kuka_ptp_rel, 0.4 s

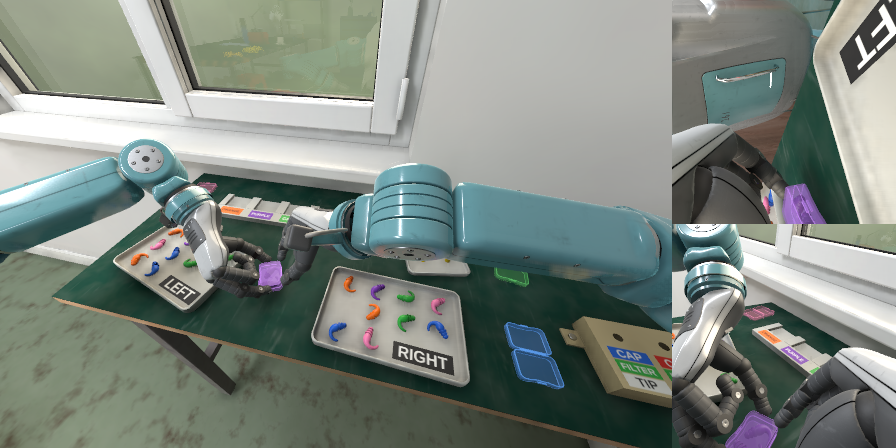R joints 110 13 -81 113 60 -60 86, 484 146 67, -26 46 -85, 87 50 1, 18, tips 15 24 125, 15 70 126, 7 44 71. L joints 90 68 -63 112 135 -78 -131, 484 190 30, 30 -63 -72, 90 43 -1, 29, tips 15 -15 124, 15 -76 125, 6 -43 66. Torso joints 47. Base. Camera 284 20 357, 72 17 -68, 23 -97 0

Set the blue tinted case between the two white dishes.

R: PTP_REL {A1 3.39, A2 16.36, A3 2.71, A4 6.85, A5 21.08, A6 1.01, A7 -31.04}
R: GRIP(39.5)
R: SET_thumb({thumb_x 0.0, thumb_y -1.1, thumb_z 0.1})
R: SET_index({index_x 0.6, index_y 1.8, index_z 0.4})
R: SET_middle({middle_x 0.0, middle_y -0.3, middle_z 1.4})
L: PTP_REL {A1 3.08, A2 2.23, A3 2.68, A4 -2.36, A5 -0.87, A6 5.02, A7 9.83}
L: GRIP(14.7)
